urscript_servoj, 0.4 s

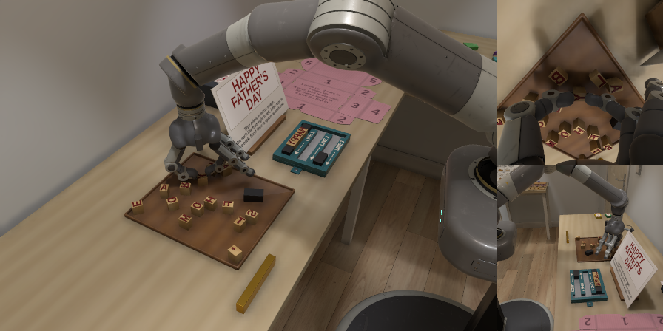R joints -30 56 -44 83 20 70 102, 684 14 30, -5 -3 -100, -81 -59 6, 17, tips 0 -22 158, 30 116 164, 0 18 160, -30 113 167. Torso joints 694. Camera 294 713 697, 28 -73 -63, -93 -36 0
servoj([-0.5153, 0.9859, -0.7646, 1.4456, 0.3520, 1.2292, 1.7719])
rq_move(227)
set_thumb([0.000, -0.022, 0.158])
set_index([0.030, 0.116, 0.164])
set_middle([0.000, 0.018, 0.160])
set_ring([-0.030, 0.113, 0.167])
set_torso([0.694])

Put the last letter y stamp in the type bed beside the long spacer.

servoj([-0.5214, 0.9631, -0.7752, 1.4488, 0.3312, 1.2513, 1.7691])
rq_move(252)
set_thumb([0.000, -0.020, 0.156])
set_index([0.030, 0.108, 0.170])
set_middle([0.000, 0.014, 0.158])
set_ring([-0.030, 0.114, 0.166])
